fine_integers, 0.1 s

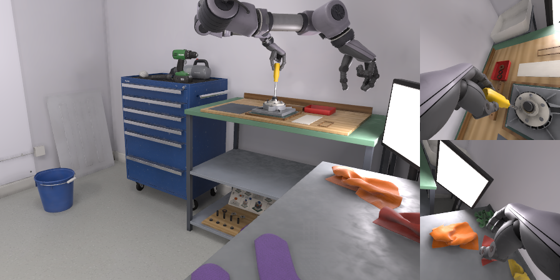R 380 -399 1119, 0 0 -100, 98 -18 0, 41, tips 15 19 124, 23 75 126, 5 75 125, -11 40 66, -27 38 59. L 440 460 1105, -1 7 -100, -100 0 1, 20, tips 15 -28 124, 22 -64 125, 5 -61 125, -12 -43 56, -28 -40 50. Base. Camera -206 -1330 1243, 15 95 -29, 99 -15 1
38034,-39924,111948,-24062,-20160,23,4143,1486,1853,12447,2300,7493,12567,500,7498,12536,-1131,4013,6599,-2702,3751,5945,43952,45991,110498,-21921,21910,945,1960,1519,-2798,12430,2195,-6370,12524,500,-6145,12506,-1177,-4275,5569,-2774,-4011,5049,0,0,0

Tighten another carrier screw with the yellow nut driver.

38012,-39986,111972,-24086,-20139,25,4170,1447,1841,12478,2325,7507,12570,500,7566,12539,-1137,4012,6609,-2732,3743,5911,43721,45939,110200,-16110,26453,603,491,1989,-6498,10834,1995,-4018,11567,500,-4922,11984,-1166,-4279,5563,-2753,-4018,5044,3,5,3
